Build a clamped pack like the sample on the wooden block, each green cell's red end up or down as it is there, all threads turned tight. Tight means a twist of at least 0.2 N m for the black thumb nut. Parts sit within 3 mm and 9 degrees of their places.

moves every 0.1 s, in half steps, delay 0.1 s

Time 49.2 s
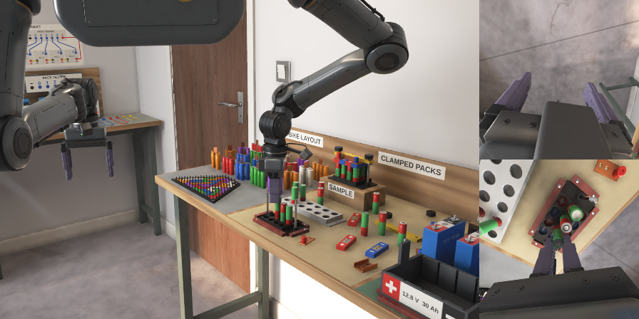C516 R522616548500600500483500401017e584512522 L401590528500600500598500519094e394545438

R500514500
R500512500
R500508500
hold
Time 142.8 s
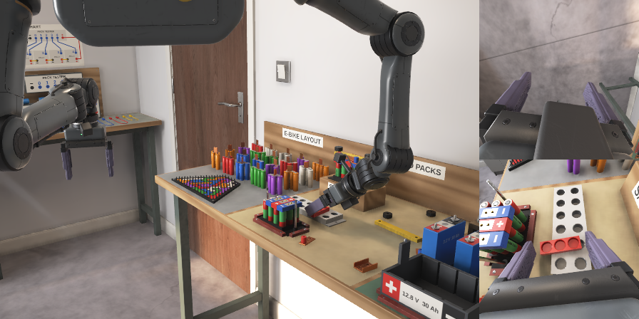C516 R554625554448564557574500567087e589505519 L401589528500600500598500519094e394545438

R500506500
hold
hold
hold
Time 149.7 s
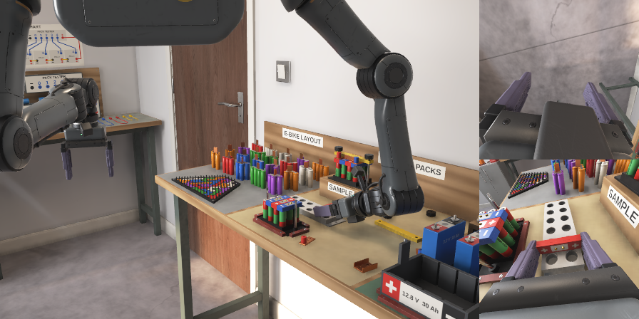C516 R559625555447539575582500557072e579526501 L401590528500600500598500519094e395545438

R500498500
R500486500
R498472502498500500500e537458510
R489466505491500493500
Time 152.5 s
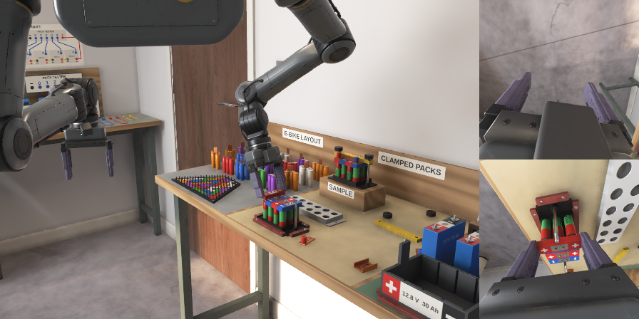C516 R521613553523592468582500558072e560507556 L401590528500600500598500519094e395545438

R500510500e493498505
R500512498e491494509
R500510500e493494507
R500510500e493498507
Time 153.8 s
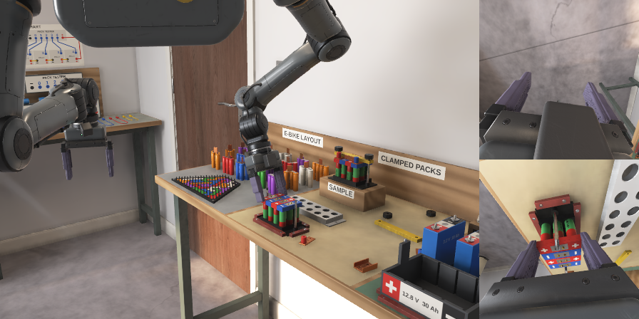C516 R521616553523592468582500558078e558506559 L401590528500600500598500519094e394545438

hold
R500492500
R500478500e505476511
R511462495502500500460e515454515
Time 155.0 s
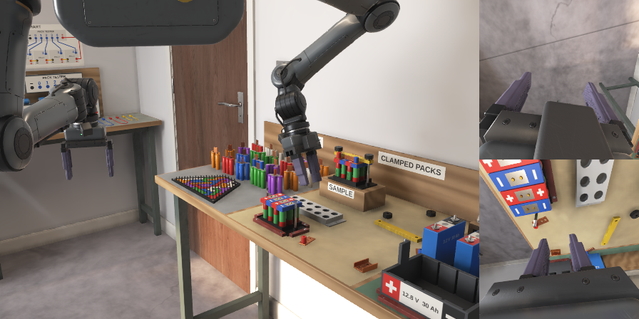C516 R551599532523592469581500559028e589485538 L401589528500600500598500519094e395545438

R601528432500498500500
R601530432500498500500
R599530431502498500500
R599532431502498500500
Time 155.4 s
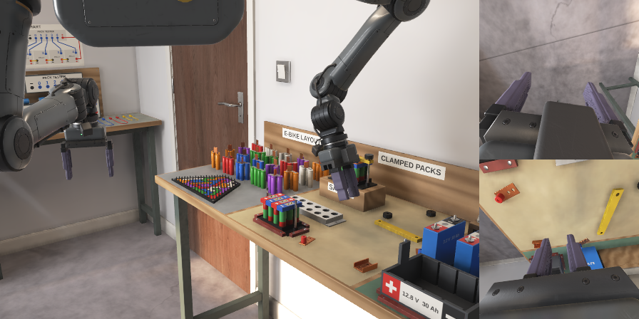C516 R574606517523592469580500560028e597479522 L401589528500600500598500519094e395545438

R599534433
R595538437502498502500
R586542440
R573542449500498500500
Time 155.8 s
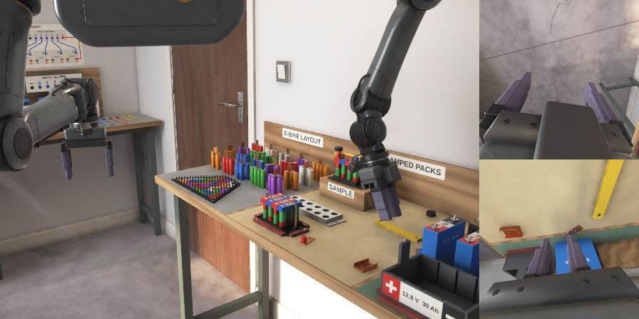C516 R595614502523593470579500561028e599477515 L401590528500600500598500519094e395545438

R554542465500498500500
R532534479e496524500
R513516489e498514498
Re500502498
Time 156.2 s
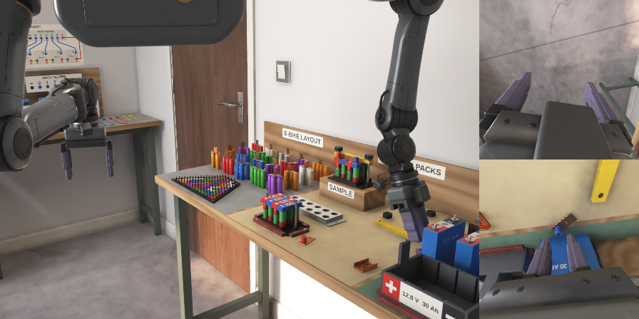C516 R606622495523593470578500562028e598482516 L401590528500600500598500519094e394545438

hold
hold
hold
R500512500500494500500
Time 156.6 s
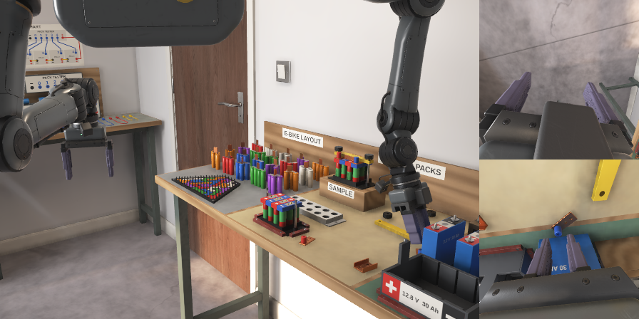C516 R606622495523593470578500562028e598482516 L401590527500600500598500519094e394545438

R500526500500488500500
R498534500
R500532500500498500478
R500520500
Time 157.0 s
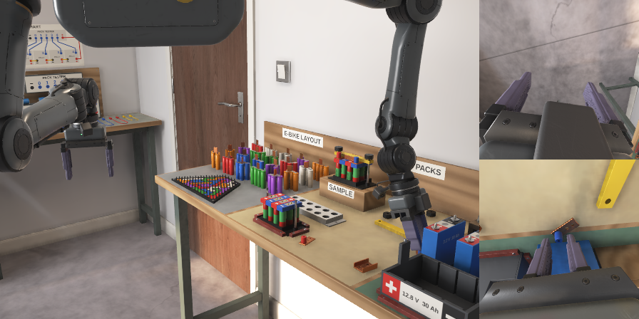C516 R606628495525593472575500566028e596489519 L401590528500600500598500519094e394545438

hold
hold
hold
hold
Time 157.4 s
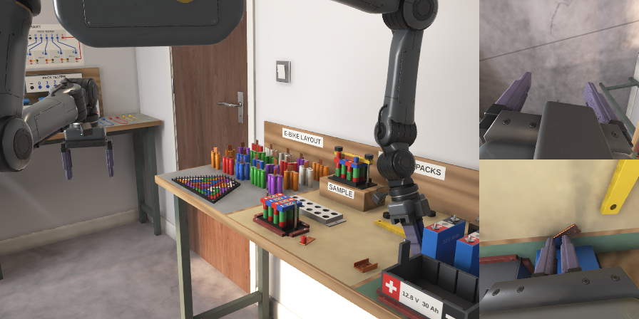C516 R606630495525593472575500566013e596490519 L401590528500600500598500519094e394545438

hold
R500490500
R496480502
R475474514500506500500
R443470529500514500500
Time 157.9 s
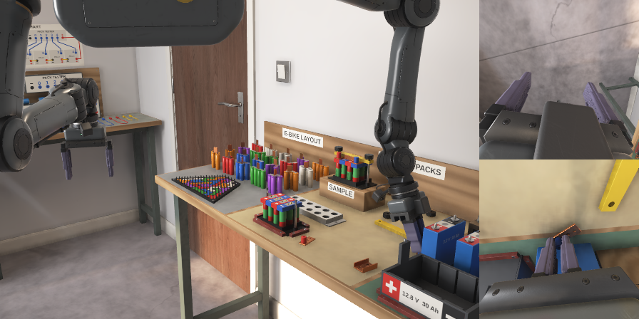C516 R605627495525593472575500566013e597486518 L401590527500600500598500519094e395545438

R420466540500518500500
R407462547500522500500
R401462549500524500500
R397464550500524500500
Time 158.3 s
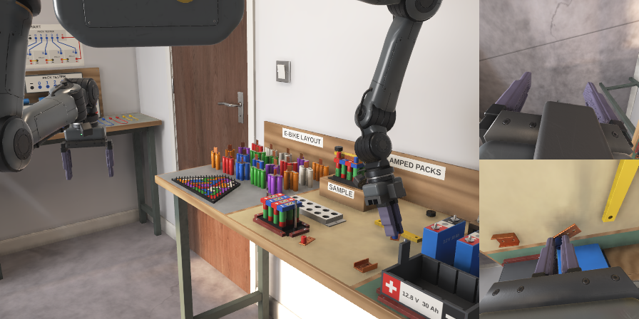C516 R586618504520593469584500554013e597483519 L401590528500600500598500519094e395545438

R397466550498524500500
R397466550498522500500
R397464550500522500500e480516542
R397464550500524500500
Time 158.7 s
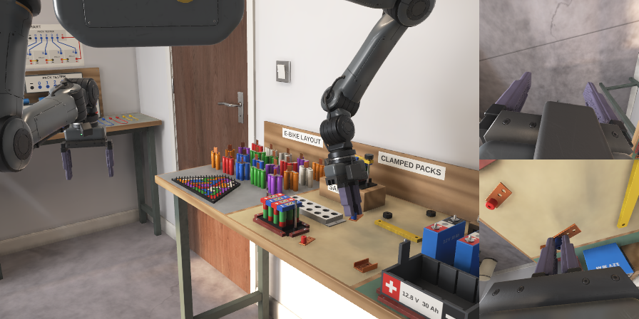C516 R563610516514593465592500538013e594486526 L401590528500600500598500519094e394545438

R399466550498524500500
R399470548498524500500
R403480547500522500500
R411492544500520500500
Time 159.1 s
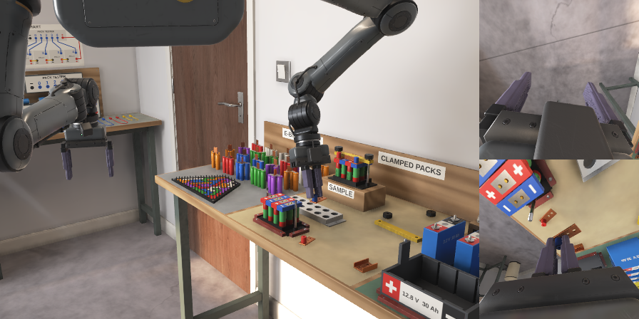C516 R541603527508593463598500521013e587492537 L401590528500600500598500519094e394545438

R426508537500518500500
R445522527500514500500
R471528513
R494526503
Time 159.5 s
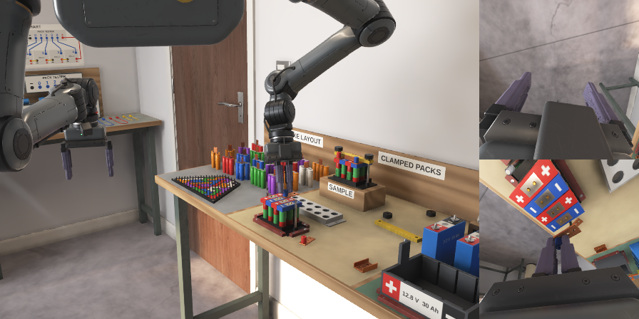C516 R526606534504593462600500509013e579498544 L401589528500600500598500519094e394545438

R502514500
R502504500
hold
hold
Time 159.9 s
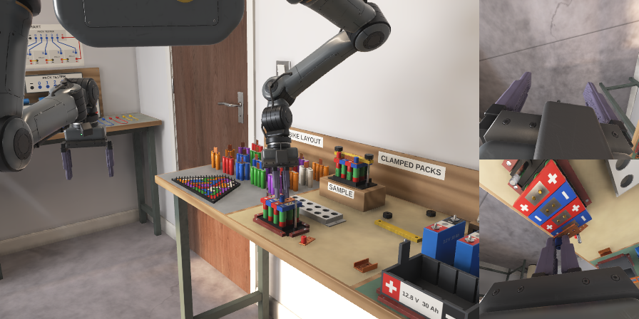C516 R526609534504593463600500509013e579499544 L401590528500600500598500519094e394545438

R502506498
R502510498
R500508498
R500506500e495498506
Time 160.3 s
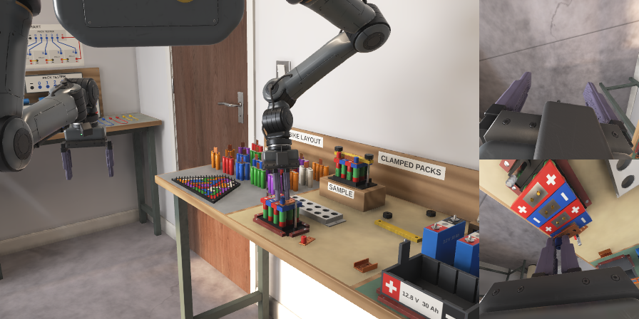C516 R526610534504593463600500509013e578500544 L401590528500600500598500519094e395545438

R500508500
R500508502
hold
R500506500
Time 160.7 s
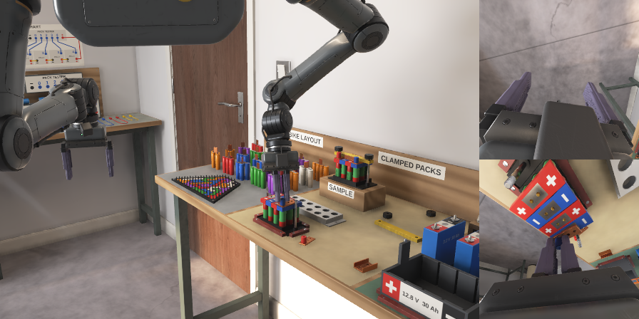C516 R526611534504592462600499509013e578499545 L401590528500600500598500519094e394545438

hold
hold
R500498502
R500490502
hold
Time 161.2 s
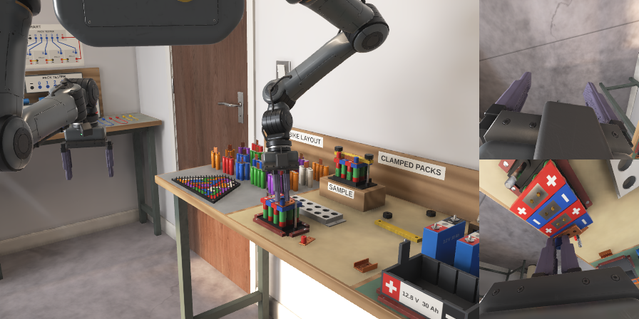C516 R526610534504593463600500509013e578499545 L401590528500600500598500519094e394545438

R500496500
hold
hold
R500502500500494500500
R498504500500490500500
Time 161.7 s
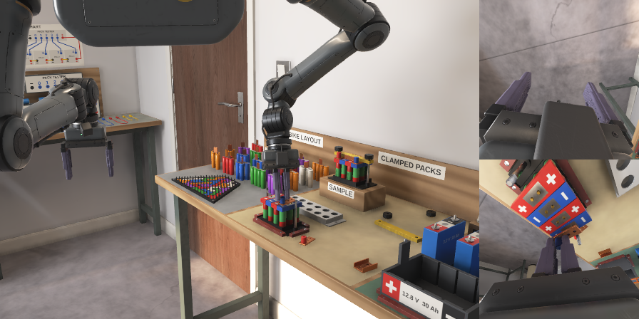C516 R526610534504593463600500510013e578499545 L401589528500600500598500519094e395545438

R498506500
R500506500500498500500
R502506500
R500508500
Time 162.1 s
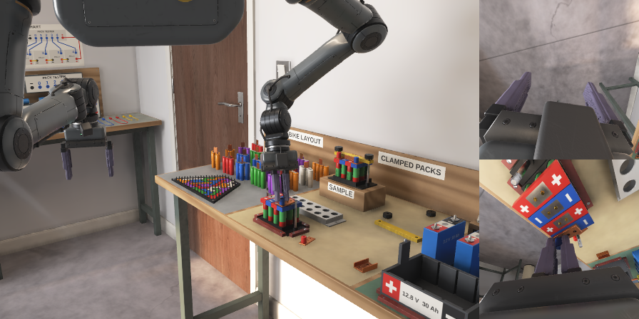C516 R526611534505593463599500514013e577500546 L401590528500600500598500519094e394545438

R500506500
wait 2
R500504500502500500510
R500504500502500500507
hold
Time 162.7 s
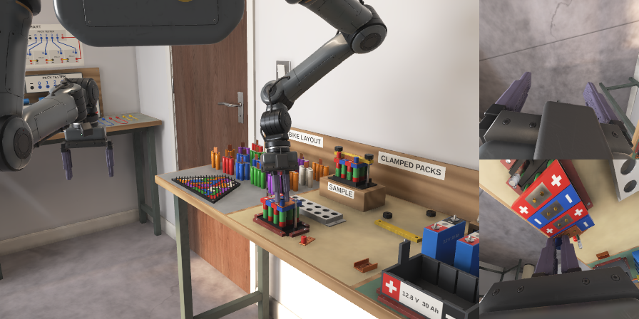C516 R526611534505593463599500514013e577500546 L401590528500600500598500519094e394545438

hold
hold
hold
R500490500
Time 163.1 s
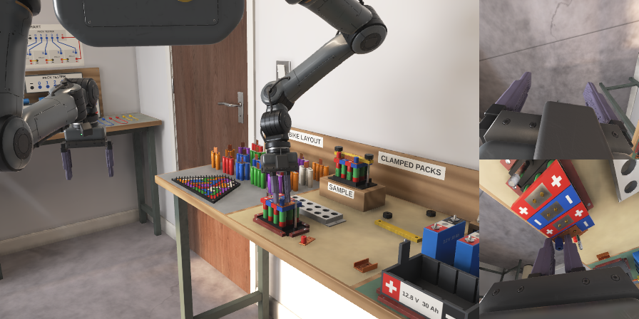C516 R526612534505593463599500514020e577500545 L401590528500600500598500519094e395545438

R500474500
R507462493506508501508
R516458475514522501500
R527482452524538500500
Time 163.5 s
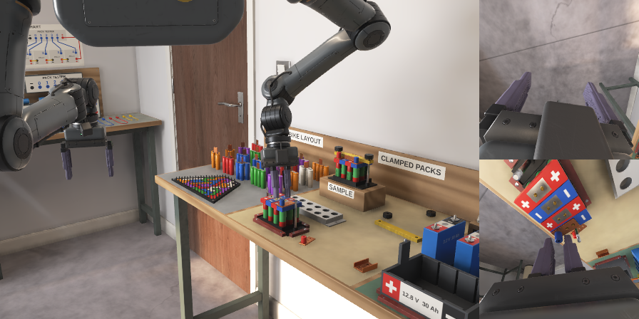C516 R527606533503594466600500509020e583495540 L400589528500600500598500519094e395545438

R534522439534552499500
R538554437534554497500
R537570447529546493500
R530570463523536492500
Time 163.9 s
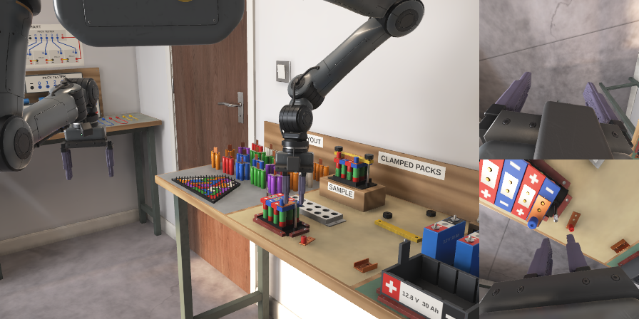C516 R535612520497599489596500472028e593491525 L401590527500600500598500519094e395545438

R521562472517524496500
R514544481510514497500
R505520492504506498500
hold
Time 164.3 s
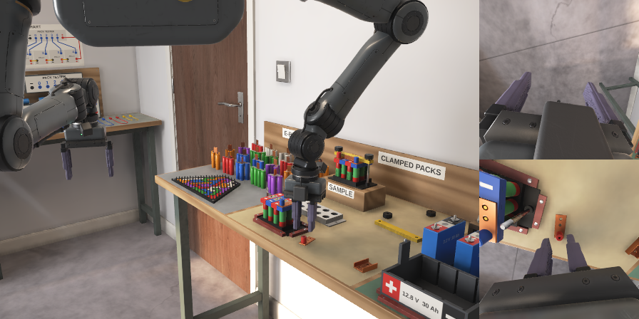C516 R538623515500600500590500457028e592496523 L401590527500600500598500519094e395545438

R502500500
hold
R500508500
R498520500
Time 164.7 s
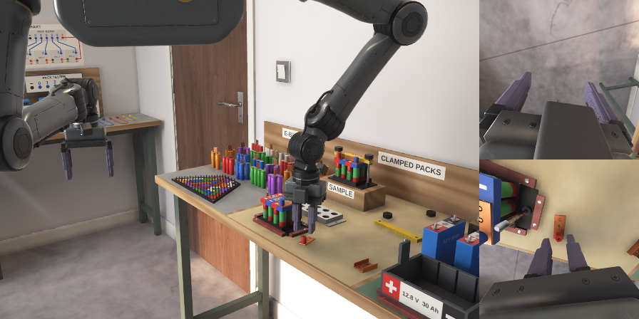C516 R539624515500600500590500457028e592497523 L401590528500600500598500519094e394545438

R498530500e487522513
R500534500
R500526502500500500479
R500512498
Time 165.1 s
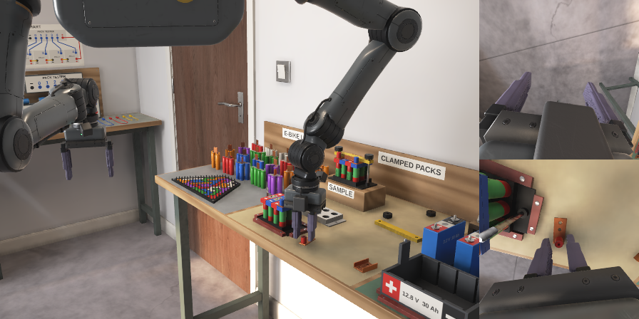C516 R539630515500600500590500457028e589501525 L401590528500600500598500519094e394545438

hold
R500500500
hold
hold
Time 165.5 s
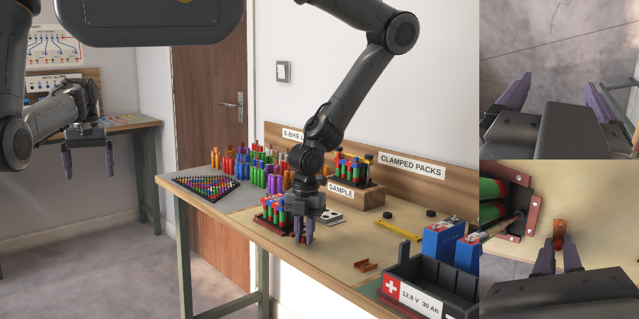C516 R539631515500600500590500457013e589502525 L401590528500600500598500519094e394545438

hold
hold
R500494500
R500486500
R497464506
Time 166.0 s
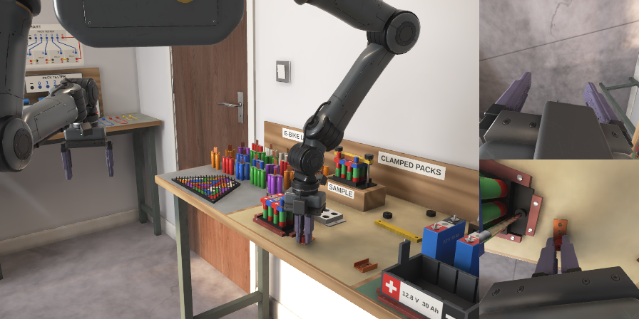C516 R538630515500600500590500457013e590501525 L401590528500600500598500519094e395545438

R490436515500504500500
R484412525500506500500
R479394532500506500500
R467404551500510500500
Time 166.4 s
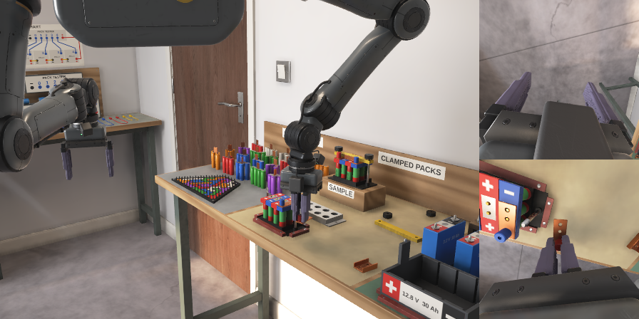C516 R535611520500600500589500454013e595489522 L401590528500600500598500519094e395545438

R448438577500516500500
R435474594500520500500e457534568
R434498598498520498500
R443514587498518498500
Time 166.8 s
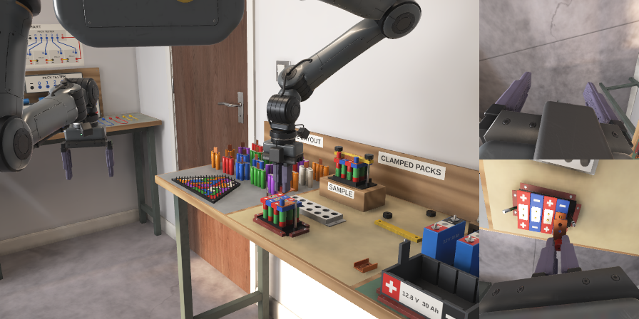C516 R522603539500600500581500442013e588494535 L401589528500600500598500519094e394545438

R453524568500516500500
R470528543
R488528517500504500500
R500522502
